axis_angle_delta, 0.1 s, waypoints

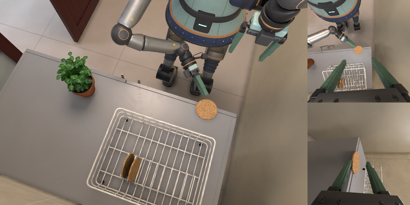R 381 104 854, 65 70 -27, 30 9 95, 46. L 383 146 1231, 0 0 -100, 0 100 0, 80. Camera 791 -9 1789, -30 -10 -95, -32 95 0

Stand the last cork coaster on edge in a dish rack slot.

right position: -0.1 0.6 -1.1; rotation: -0.46 -0.73 0.51 9.5
left position: 0.0 0.0 0.0
